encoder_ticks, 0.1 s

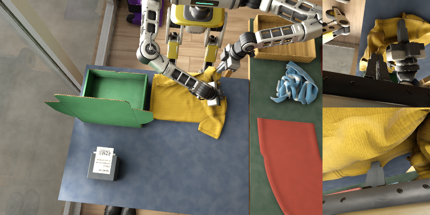R joints 83 3 -108 73 116 -44 138, 416 145 17, -16 54 -83, -98 -16 9, 0. L joints 116 54 -114 138 -90 56 -4, 327 108 154, 17 -34 -93, 98 7 16, 4. Torso joints 378. Base. Camera 863 -106 1220, -29 -3 -96, -10 100 0
2991,2077,814,2875,3370,1543,3622,0,3367,2664,752,3622,1029,2689,1997,4,378,0,0,2048

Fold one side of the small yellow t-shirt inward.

2978,2045,820,2829,3373,1531,3613,0,3367,2665,752,3621,1030,2689,1994,1,378,0,0,2048
